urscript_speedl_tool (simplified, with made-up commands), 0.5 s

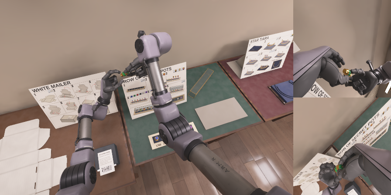R -92 497 427, -85 47 -23, 33 83 46, 12, tips 15 34 124, 22 61 125, 5 60 124, -12 43 56, -28 40 51. L -135 519 414, 86 -43 28, 43 32 -84, 34, tips 15 -23 125, 23 -72 125, 5 -72 125, -11 -40 66, -27 -38 60. Base. Head -17 60. Camera 877, 0 87 50, 100 0 0

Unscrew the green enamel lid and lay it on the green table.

right: speedl(in_tool([0.000, 0.001, -0.001, 0.02, 0.02, 0.00]), a=5)
right: rq_move(255)
right: set_thumb([0.001, 0.005, 0.000])
right: set_index([0.000, -0.003, -0.002])
right: set_middle([0.000, -0.006, -0.001])
right: set_ring([0.000, 0.000, 0.000])
right: set_little([0.000, 0.000, 0.000])
left: speedl(in_tool([0.000, 0.000, 0.036, 0.00, 0.00, 0.00]), a=5)
left: rq_move(252)
left: set_thumb([0.000, -0.015, -0.002])
left: set_index([0.000, 0.013, 0.000])
left: set_middle([0.000, 0.014, -0.002])
left: set_ring([0.000, 0.000, 0.000])
left: set_little([0.000, 0.000, 0.000])
set_base([0.000, 0.000, 0.000])
set_head([0.00, 0.00])
